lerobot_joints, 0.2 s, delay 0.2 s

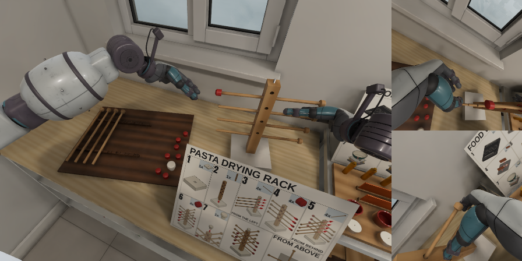R joints 98 65 -93 121 31 -40 159, 737 -167 258, 42 82 -38, 69 -57 -46, 119, tips 21 -14 152, 30 130 153, 6 130 154. L joints 64 57 -39 112 74 -63 85, 709 188 275, -6 -81 -58, -85 -27 45, 24, tips 21 -36 153, 34 -79 155, 8 -80 155. Torso joints 483. Base. Head 17 48. Camera 190 23 685, 64 19 -74, 29 -96 0
{"right_j1.pos": 97.7, "right_j2.pos": 64.8, "right_j3.pos": -92.6, "right_j4.pos": 120.5, "right_j5.pos": 30.6, "right_j6.pos": -40.0, "right_j7.pos": 159.4, "right_grip.pos": 100, "right_thumb_x.pos": 21.3, "right_thumb_y.pos": -13.7, "right_thumb_z.pos": 151.8, "right_index_x.pos": 29.7, "right_index_y.pos": 129.8, "right_index_z.pos": 153.4, "right_middle_x.pos": 5.6, "right_middle_y.pos": 130.0, "right_middle_z.pos": 154.4, "left_j1.pos": 63.9, "left_j2.pos": 57.0, "left_j3.pos": -38.7, "left_j4.pos": 111.8, "left_j5.pos": 74.0, "left_j6.pos": -63.1, "left_j7.pos": 85.0, "left_grip.pos": 20, "left_thumb_x.pos": 21.1, "left_thumb_y.pos": -35.5, "left_thumb_z.pos": 152.7, "left_index_x.pos": 33.9, "left_index_y.pos": -79.3, "left_index_z.pos": 154.6, "left_middle_x.pos": 8.0, "left_middle_y.pos": -79.8, "left_middle_z.pos": 155.1, "t1.pos": 483.2, "forward.pos": 0.0, "left.pos": 0.0, "turn_left.pos": 0.0, "pan.pos": 16.7, "tilt.pos": 47.8}

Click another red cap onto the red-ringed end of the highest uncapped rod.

{"right_j1.pos": 95.4, "right_j2.pos": 63.2, "right_j3.pos": -90.2, "right_j4.pos": 121.2, "right_j5.pos": 29.3, "right_j6.pos": -42.4, "right_j7.pos": 160.2, "right_grip.pos": 100, "right_thumb_x.pos": 21.2, "right_thumb_y.pos": -13.7, "right_thumb_z.pos": 152.1, "right_index_x.pos": 29.5, "right_index_y.pos": 129.9, "right_index_z.pos": 153.5, "right_middle_x.pos": 5.7, "right_middle_y.pos": 130.1, "right_middle_z.pos": 154.3, "left_j1.pos": 69.4, "left_j2.pos": 54.4, "left_j3.pos": -48.7, "left_j4.pos": 111.0, "left_j5.pos": 55.6, "left_j6.pos": -71.2, "left_j7.pos": 73.7, "left_grip.pos": 19, "left_thumb_x.pos": 21.0, "left_thumb_y.pos": -36.7, "left_thumb_z.pos": 153.6, "left_index_x.pos": 34.5, "left_index_y.pos": -79.9, "left_index_z.pos": 155.2, "left_middle_x.pos": 9.0, "left_middle_y.pos": -78.9, "left_middle_z.pos": 154.1, "t1.pos": 482.9, "forward.pos": -0.1, "left.pos": 0.0, "turn_left.pos": 0.0, "pan.pos": 16.6, "tilt.pos": 47.8}
